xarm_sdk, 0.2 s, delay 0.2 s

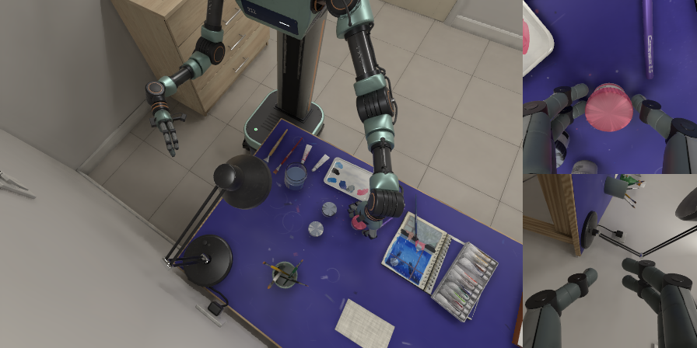R 672 -48 144, 57 81 -12, -21 28 94, 29, tips 0 -23 145, 12 22 147, -12 22 146. L 513 614 19, 0 0 -100, 56 83 0, 51, tips 0 35 146, 12 -33 146, -12 -34 147. Camera 833 489 940, -29 -26 -92, -56 83 -6
right.set_servo_cartesian([672.2, -47.7, 143.5, 97.3, 19.3, 147.1])
right.set_gripper_position(193)
right.move_thumb(0.0, -23.4, 145.3)
right.move_index(11.5, 22.3, 146.8)
right.move_middle(-11.5, 22.3, 146.2)
left.set_servo_cartesian([512.8, 614.0, 18.8, -179.9, 0.1, 145.6])
left.set_gripper_position(346)
left.move_thumb(0.0, 35.0, 145.9)
left.move_index(11.5, -33.4, 146.5)
left.move_middle(-11.5, -33.6, 146.5)

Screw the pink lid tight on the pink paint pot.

right.set_servo_cartesian([672.1, -47.7, 143.6, 97.1, 19.2, 147.0])
right.move_thumb(0.0, -23.5, 145.2)
right.move_index(11.5, 22.2, 146.8)
right.move_middle(-11.5, 21.8, 146.2)
left.set_servo_cartesian([515.3, 612.9, 51.7, -179.9, 0.1, 145.7])
left.set_gripper_position(353)
left.move_thumb(0.0, 34.7, 146.0)
left.move_index(11.5, -33.8, 146.5)
left.move_middle(-11.5, -33.8, 146.2)
